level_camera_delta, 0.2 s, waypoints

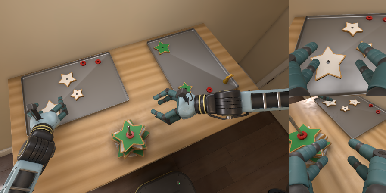R 66 523 224, -83 53 16, 19 0 98, 36, tips 19 -26 131, 19 26 131, -19 27 131, -19 -27 131. L -346 588 247, -28 50 82, 95 0 33, 71, tips 19 44 131, 19 -43 131, -19 -44 131, -19 43 131. Base. Camera 668, 3 89 45, 100 -4 0

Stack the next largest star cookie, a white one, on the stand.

R535506557501519502499t500499500i500500500m500500500r500500501 L477510493500491500501t500500500i500500500m500500500r500501500 B500500500
